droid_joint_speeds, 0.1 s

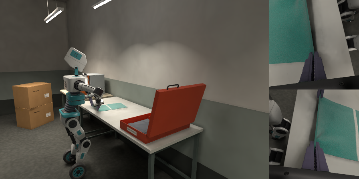R joints 79 74 -119 140 -122 29 -20, 288 -118 835, 18 61 -77, 98 -3 20, 3. L joints 99 41 -127 143 -127 59 18, 296 119 830, 19 -18 -96, -98 3 -20, 3. Torso joints 356. Base. Camera -468 -2170 1512, 53 83 -19, 84 -54 1

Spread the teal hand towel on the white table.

[0.04, 0.01, 0.00, -0.01, 0.17, 0.00, -0.06, 0.69, 0.07, 0.02, 0.02, -0.06, 0.21, -0.07, -0.14, 0.68, 0.000, 0.000, 0.000, 0.00]
